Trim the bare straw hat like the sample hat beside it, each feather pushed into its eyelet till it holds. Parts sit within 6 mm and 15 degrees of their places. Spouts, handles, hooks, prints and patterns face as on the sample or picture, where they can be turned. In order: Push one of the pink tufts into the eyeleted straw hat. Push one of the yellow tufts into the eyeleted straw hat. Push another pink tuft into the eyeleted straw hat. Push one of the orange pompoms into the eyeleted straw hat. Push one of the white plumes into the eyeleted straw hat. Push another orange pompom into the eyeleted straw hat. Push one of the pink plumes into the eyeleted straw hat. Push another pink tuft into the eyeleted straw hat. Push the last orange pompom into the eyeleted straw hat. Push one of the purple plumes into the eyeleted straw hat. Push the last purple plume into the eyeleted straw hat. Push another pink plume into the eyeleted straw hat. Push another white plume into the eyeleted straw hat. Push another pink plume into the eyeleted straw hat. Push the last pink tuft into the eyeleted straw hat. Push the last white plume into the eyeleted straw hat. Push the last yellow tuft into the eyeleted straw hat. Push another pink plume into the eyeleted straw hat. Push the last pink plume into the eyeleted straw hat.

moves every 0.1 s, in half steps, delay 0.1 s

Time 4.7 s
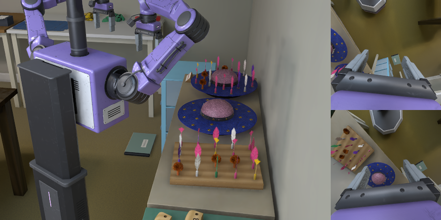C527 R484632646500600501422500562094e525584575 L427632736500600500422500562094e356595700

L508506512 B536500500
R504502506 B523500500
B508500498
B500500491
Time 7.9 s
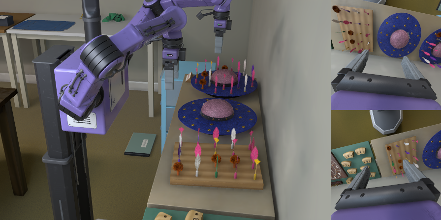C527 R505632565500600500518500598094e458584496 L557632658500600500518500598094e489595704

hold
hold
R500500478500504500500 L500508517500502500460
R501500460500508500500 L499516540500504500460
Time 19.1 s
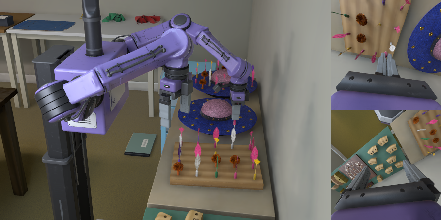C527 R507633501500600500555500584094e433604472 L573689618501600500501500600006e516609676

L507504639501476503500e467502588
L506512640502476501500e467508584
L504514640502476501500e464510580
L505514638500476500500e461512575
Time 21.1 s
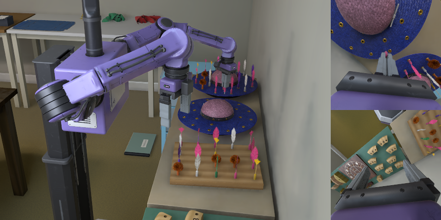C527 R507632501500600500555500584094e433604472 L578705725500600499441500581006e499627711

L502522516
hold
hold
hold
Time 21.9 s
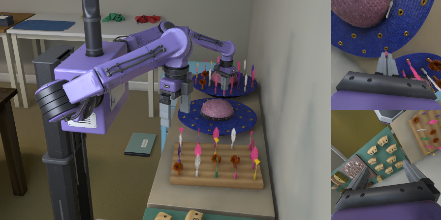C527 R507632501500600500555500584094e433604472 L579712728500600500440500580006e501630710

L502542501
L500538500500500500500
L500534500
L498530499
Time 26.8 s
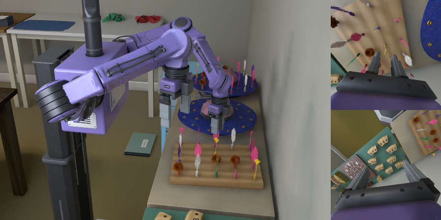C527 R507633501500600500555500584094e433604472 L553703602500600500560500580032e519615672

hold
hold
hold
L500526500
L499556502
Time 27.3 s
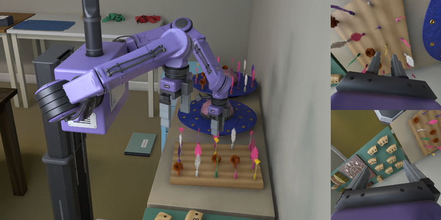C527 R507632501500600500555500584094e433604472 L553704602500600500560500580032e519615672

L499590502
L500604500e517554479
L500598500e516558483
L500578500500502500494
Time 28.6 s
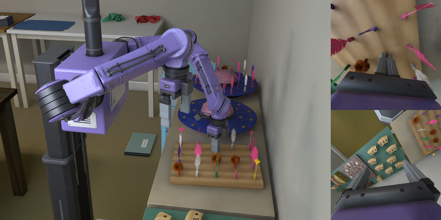C527 R507632501500600500555500584094e433604472 L553726602500600500560500580006e522627667

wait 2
L500486500
L499468502
L500440506
L499418513e486454529
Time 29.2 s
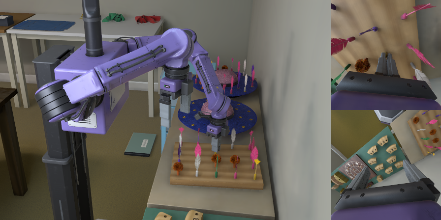C527 R507632501500600500555500584094e433604472 L553723602500600500560500580006e522624668

L499396523500498500500e480444539
L501382535500494500500e473440552
L502372544500490500500e467436556
L501374552500486500500e462440558
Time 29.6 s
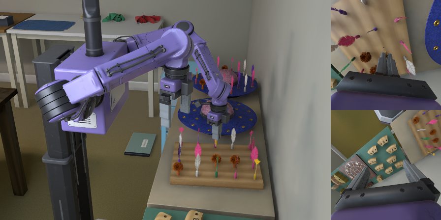C527 R507632501500600500555500584094e433604472 L554706606501600500558500581006e518615676

L501398572501480503500e458452567
L501430595501472503500e454468578
L502466619501464503500e452486588
L503490633502460501500e447500595
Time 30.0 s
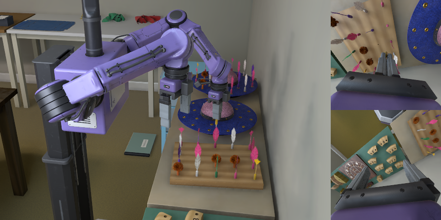C527 R507632501500600500555500584094e433604472 L554690618500600500548500588006e511608688

L502504639502460501500
L502510639500458500500
L502512639500458500500
L502514639502458501500e437532582
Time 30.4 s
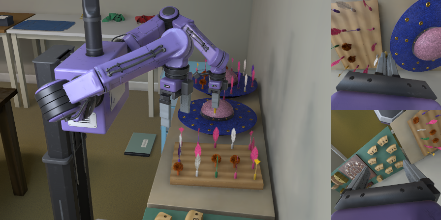C527 R507632501500600500555500584094e433604472 L555690643501600499524501597006e501610703

L502516641502458501500
L502516641501458503500
L502516641502458501500
L502514641502458501500
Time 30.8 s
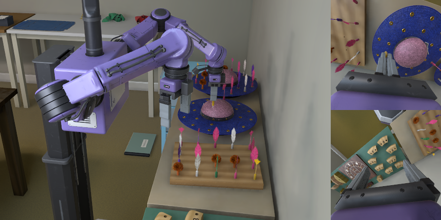C527 R507632501500600500555500584094e433604472 L555692663500600499504501600006e491617715

L502514641502458501500e437552550
L502514641502458501500e442558543
L502516641502458501500
L504518642502458501500
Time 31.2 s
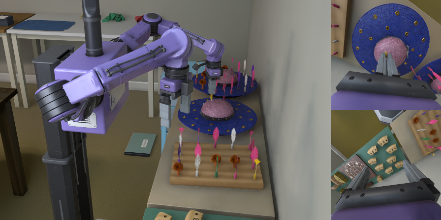C527 R507633501500600500555500584094e433604472 L556694685500600499481501598006e481625723

L502526639502458501500
L503532637502460501500
L501538636502460501500
L502542634502462501500
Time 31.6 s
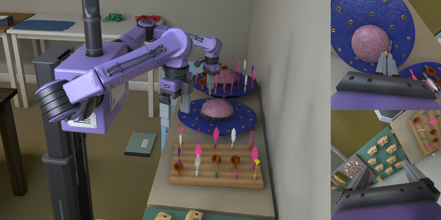C527 R507632501500600500555500584094e433604472 L557698707500600500459500591006e475632726

L502542619502464501500
L502538598502470501500
L501534567503480499500
L499530540501488498500
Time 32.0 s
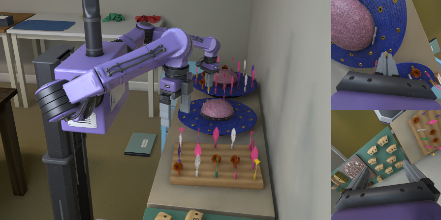C527 R507632501500600500555500584094e433604472 L557705726499600500442500582006e475633726

L501522520
L499512508500498500500
hold
hold
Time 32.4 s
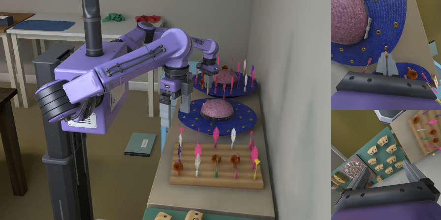C527 R507632501500600500555500584094e433604472 L557708729500600500439500580006e476633726

hold
hold
hold
L501500498
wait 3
L500516500
L500530500
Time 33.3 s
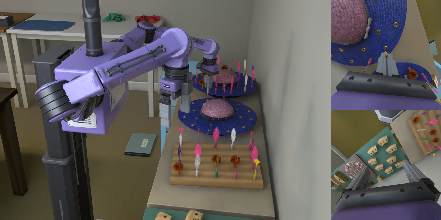C527 R507632501500600500555500584094e433604472 L557708729500600500439500580006e476633726

L500544500
L500544500
L500542500
L500538500
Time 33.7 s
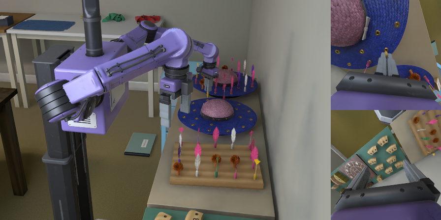C527 R507632501500600500555500584094e433604472 L557715729500600500439500580006e478632725

L500534500
L498530499
L498520499
L498514499
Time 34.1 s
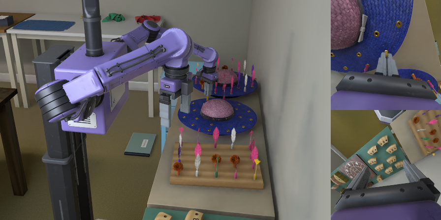C527 R507632501500600500555500584094e433604472 L557719729500600500439500580006e480631724

L497506501
L497498501
hold
L498496499
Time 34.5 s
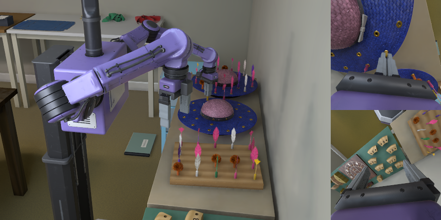C527 R507633501500600500555500584094e433604472 L557719729500600500439500580006e480632724

R498498499
hold
hold
L499496497500500500516
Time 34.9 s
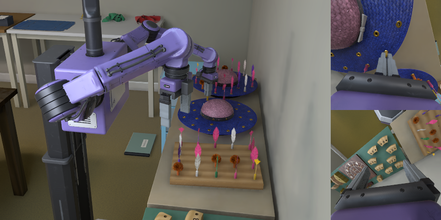C527 R507632501500600500555500584094e433604472 L557719729500600500439500580006e480632724

hold
hold
hold
L499490502
L499470502
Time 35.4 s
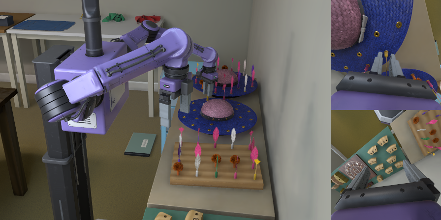C527 R507632501500600500555500584094e433604472 L557719729500600500439500579022e479632725

L500442500
L500414500
L499392497
L497378492
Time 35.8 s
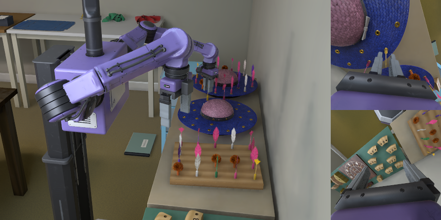C527 R507632501500600500555500584094e433604472 L557709729501600500439500580022e475633726

L489394470499504502500
L474432431499514502500
L462472396499522502500
L453496376500528500500
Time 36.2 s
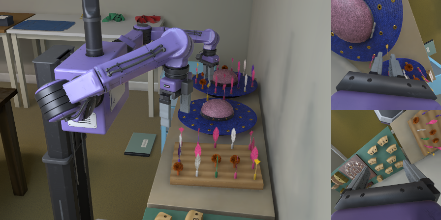C527 R507632501500600500555500584094e433604472 L555693723500600500442500582022e470638728

L451506368500530500510e479528504
L450510366499530502500e488512502
L450512366499530502500
L450512366499530502500
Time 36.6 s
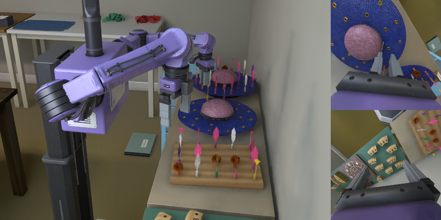C527 R507632501500600500555500584094e433604472 L547694702501600500457500590022e467642728

L450512366499532502500
L448512365499532502500
L448512365499532502500
L448512365497532501500
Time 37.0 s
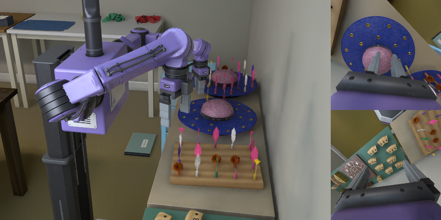C527 R507632501500600500555500584094e433604472 L539696681501600501473499596032e471637728

L448512365497532501500
L448512365497530501500
L448512365499530502500
L448512365497530501500
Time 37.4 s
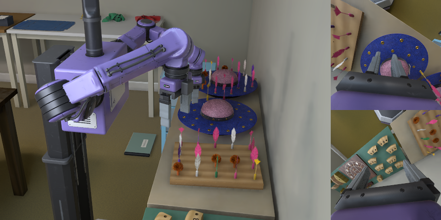C527 R507632501500600500555500584094e433604472 L531697659501600501490499599032e482624722

L449512363497532501500
L447512363497532501500e595434409
L450514372497530501500e590450405
L455514387497526501500e577466410
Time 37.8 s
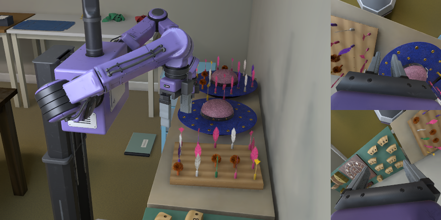C527 R507632501500600500555500584094e433604472 L523699638501600501507499600032e497611708

L465518415497520501500e558482426
L477524444
L487524469497508501500
hold
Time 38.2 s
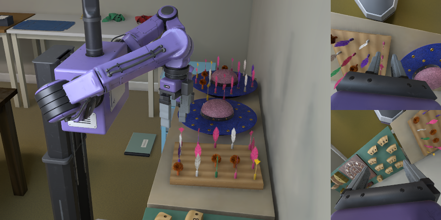C527 R507632501500600500555500584094e433604472 L518702625501600501517499598032e505609697

L495508496497502501500
L498502499
hold
hold
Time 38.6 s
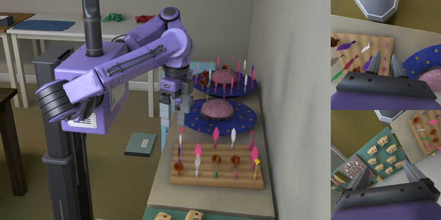C527 R507632501500600500555500584094e433604472 L518703624500600500519500598032e506609697

L500526500
L498556499
L498590499e535542477
L500604500e539552473
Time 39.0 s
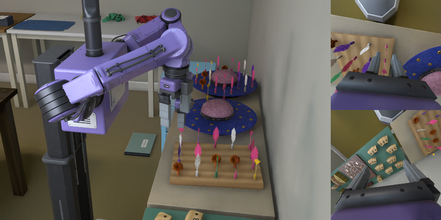C527 R507632501500600500555500584094e433604472 L517710623500600500519500598032e508612695

L500596500e534552475
L499578502500500500494e525542480
L497550501
L500528500
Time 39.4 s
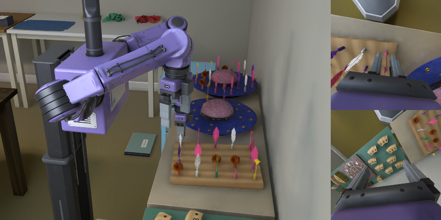C527 R507632501500600500555500584094e433604472 L518724624500600500519500598026e513620691

hold
L500504500
hold
L500500500500500500474
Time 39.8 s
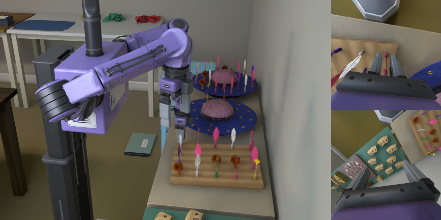C527 R507632501500600500555500584094e433604472 L517726623500600500519500598026e514620691

hold
hold
hold
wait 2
L499484502
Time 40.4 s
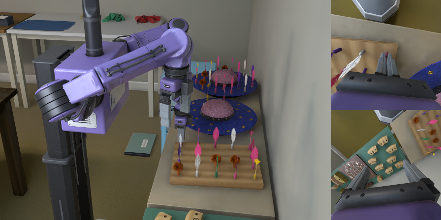C527 R507632501500600500555500584094e433604472 L518726623500600500519500598006e514620691

L499468502
L500440504
L505424515500498500500e466464536
L517422548500490500500e443470566
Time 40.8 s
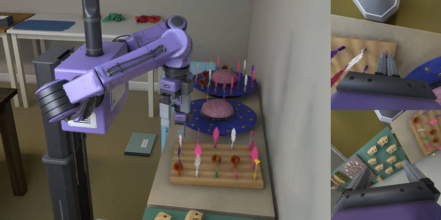C527 R507632501500600500555500584094e433604472 L518718624500600500518500598006e511616693

L529434583500482500500e424490592
L538448610502474501500e409510608
L539458623502468501500
L539466630502466501500
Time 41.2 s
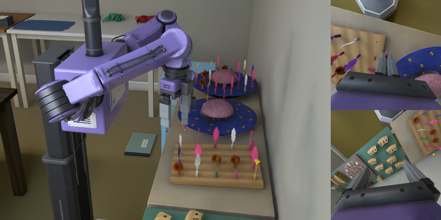C527 R507632501500600500555500584094e433604472 L523708639500600499506501600006e497616710

L538472632502466501500
L535482633502466501500
L533492634502466501500
L529500637502466501500
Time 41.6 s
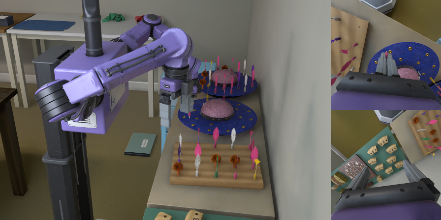C527 R507632501500600500555500584094e433604472 L529704660500600499487501599006e479627724

L527504638502466501500
L522506638502464501500e410624516
L519506641504464501500e423598504
L516506642504464501500e436572498
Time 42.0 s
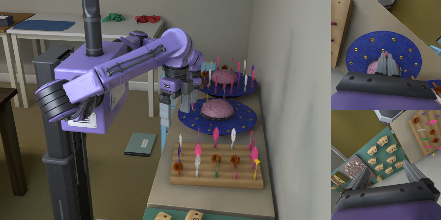C527 R507632501500600500555500584094e433604472 L534704682500600498468502595006e463648729

L514504643504464501500e448556494
L512504643502464501500e457542494
L510504642502464501500e468532494
L507508628502468501500
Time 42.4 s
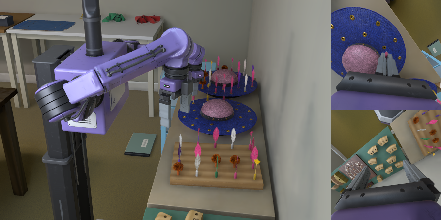C527 R507632501500600500555500584094e433604472 L537705705500600499450501587006e456656728

L507510606504474501500
L505516573504482501500
L504520545
L500518522
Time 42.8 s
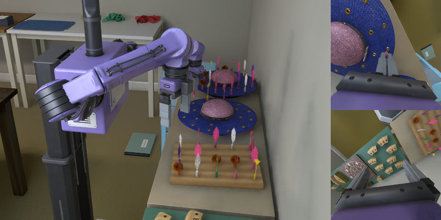C527 R507632501500600500555500584094e433604472 L538707719500600500440500580006e454658727

L499510508500498500500
L499504504
hold
hold
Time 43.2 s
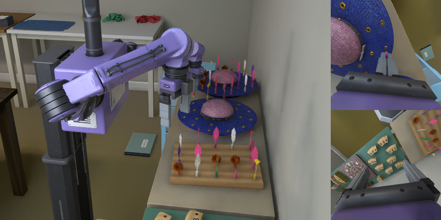C527 R507632501500600500555500584094e433604472 L537708720500600500440500580006e454658727

hold
L500516500
L500530500e500514496
L500544500
L502546501501500498500
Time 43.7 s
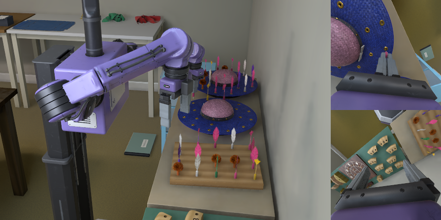C527 R507632501500600500555500584094e433604472 L538712720499600500439500580006e454659727

L500542500
L500538500
L500532500
L500530500
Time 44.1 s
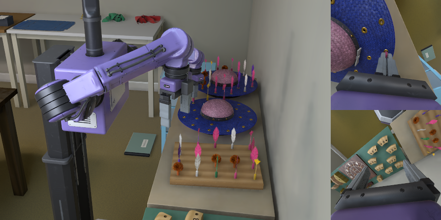C527 R507632501500600500555500584094e433604472 L538719720500600500439500580006e454661726

L500520500
hold
L499506502
L499498502
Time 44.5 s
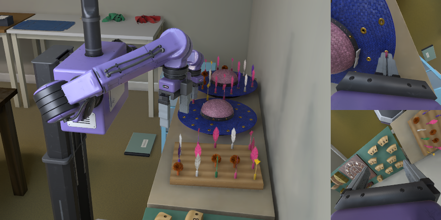C527 R507632501500600500555500584094e433604472 L538719720500600500439500580006e454661726

hold
L500496500
hold
hold
hold
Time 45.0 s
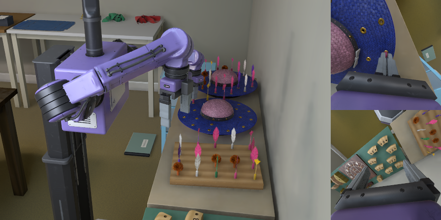C527 R507632501500600500555500584094e433604472 L538719720500600500439500580006e454661726

L500496500500500500516
Le499506497
hold
hold
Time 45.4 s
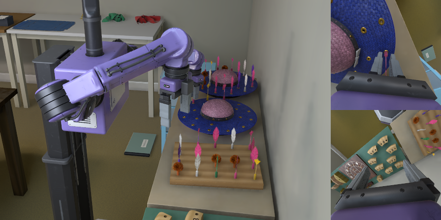C527 R507632501500600500555500584094e433604472 L538719720500600500439500580022e454661726

L500490500
L500470500
L500442500
L500414500e501480507
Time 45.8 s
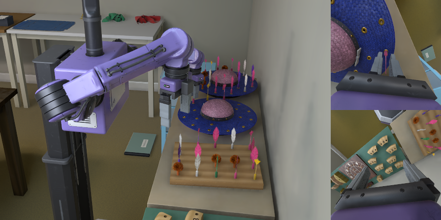C527 R507632501500600500555500584094e433604472 L538715720500600500439500580022e454660727

L500392496e505474509
L501376492e513466510
L503392467e520460510
L507430428e527458509
